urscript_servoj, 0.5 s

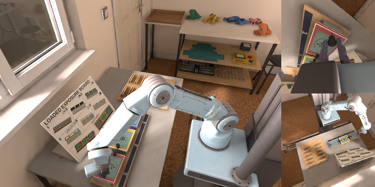R joints -30 51 11 86 -25 52 -100, 532 353 834, 0 0 -100, 75 67 0, 20. Torso joints 490. Base. Camera 244 689 1665, 24 -72 -65, -95 -30 -1
servoj([-0.5266, 0.8851, 0.1880, 1.4950, -0.4436, 0.9117, -1.7471])
rq_move(183)
set_torso([0.490])
set_base([0.000, 0.000, 0.0000])

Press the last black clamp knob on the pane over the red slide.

servoj([-0.5245, 0.8918, 0.1873, 1.4949, -0.4429, 0.9008, -1.7449])
rq_move(255)
set_base([0.000, 0.000, 0.0001])
